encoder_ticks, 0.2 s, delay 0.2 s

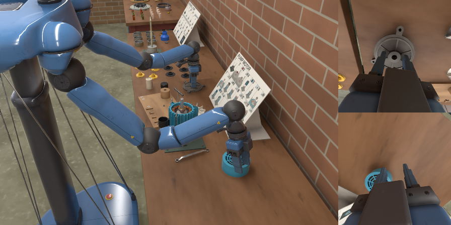R joints 8 36 83 -10 -107 36, 652 -334 112, 17 -19 -97, -74 -67 0, 46. L joints 25 47 49 0 -96 -26, 636 473 34, 0 0 -100, -3 -100 0, 48. Torso joints 574. Base. Camera 284 -1138 906, 11 83 -55, 99 -14 -2
2139,2458,2991,1932,828,2455,46,2331,2588,2604,2049,955,1748,48,574,0,0,2048

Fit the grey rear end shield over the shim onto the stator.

2139,2458,2990,1932,829,2455,46,2331,2591,2588,2049,966,1748,25,574,0,0,2048
